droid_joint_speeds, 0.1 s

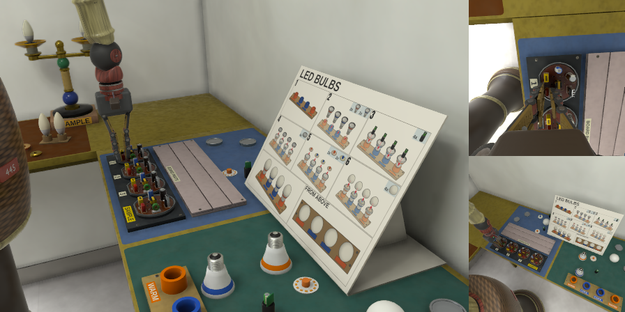R joints -62 35 49 86 0 10 -55, 255 421 824, 0 0 -100, 89 45 0, 12. Torso joints 404. Base. Camera 735 -705 1286, -13 91 -39, 99 11 -6

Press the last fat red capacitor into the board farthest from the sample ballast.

[0.01, -0.30, -0.04, 0.21, 0.01, 0.13, 0.07, 0.91, 0.000, 0.000, 0.000, 0.00]
